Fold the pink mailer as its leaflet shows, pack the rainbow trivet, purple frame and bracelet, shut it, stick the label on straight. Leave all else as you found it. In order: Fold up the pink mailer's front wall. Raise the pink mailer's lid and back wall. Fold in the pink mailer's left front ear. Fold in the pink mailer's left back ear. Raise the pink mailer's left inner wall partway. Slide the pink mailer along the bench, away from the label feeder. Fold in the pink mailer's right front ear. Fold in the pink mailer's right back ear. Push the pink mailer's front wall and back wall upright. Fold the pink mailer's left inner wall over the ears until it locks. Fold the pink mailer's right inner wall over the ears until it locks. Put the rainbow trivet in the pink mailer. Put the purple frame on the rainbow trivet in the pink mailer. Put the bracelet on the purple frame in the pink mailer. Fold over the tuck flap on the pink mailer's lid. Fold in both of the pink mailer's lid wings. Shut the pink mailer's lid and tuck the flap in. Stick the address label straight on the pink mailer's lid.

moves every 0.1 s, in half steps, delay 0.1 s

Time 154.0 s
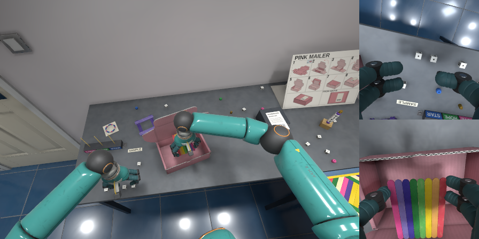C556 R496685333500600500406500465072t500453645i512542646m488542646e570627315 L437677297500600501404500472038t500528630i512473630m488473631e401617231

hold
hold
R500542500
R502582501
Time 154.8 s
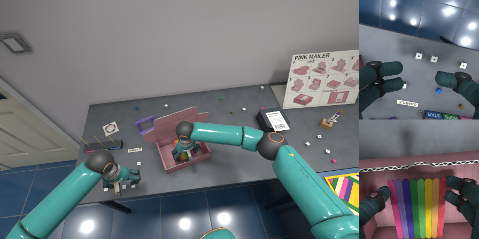C556 R496703333500600500406500465072t500453645i512542646m488542646e569637313 L438677297500600501404500472038t500528630i512473630m488473631e401617230

R500516500500500500500t500506500i500496500m500495500
R500508500t500499500i500501500m500501500
Rt500498500i500502500m500502500
Rt500497500i500504500m500503500
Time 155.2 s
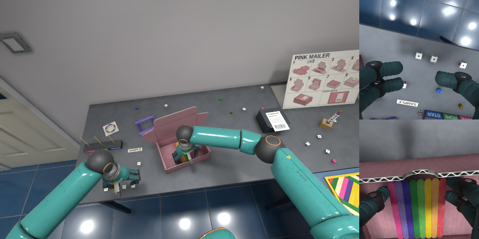C556 R496707333500600500406500465074t500452645i512543646m488543646e569639312 L438677297500600501404500472038t500528630i512473630m488473631e401617230

Rt500497500i500505500m500504500
Rt500492500i500512500m500512500
Rt500495500i500513500m500513500
Rt500497500i500512500m500512500
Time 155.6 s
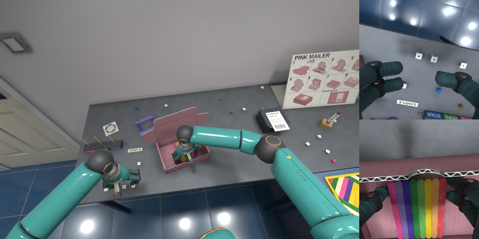C556 R496707333499600500406499465083t500447645i512547646m488547646e569640312 L438677297500600501404500472038t500528630i512473630m488473631e401617230

Ri500508500m500508500
Rm500501500
R500498500m500497500
R500494500i500501500m500495500
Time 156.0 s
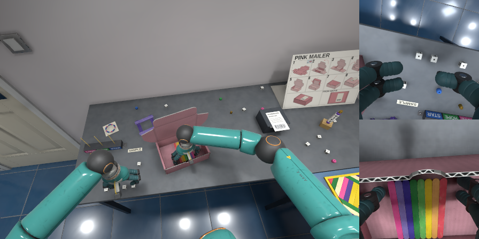C556 R496707333500600500406499465097t500445645i512559646m488558646e569640312 L438677297500600501404500472038t500528630i512473630m488473631e401617230

R500476500i500497500
R500440500i500495500
R500412500
R503402499i500497500e510446514
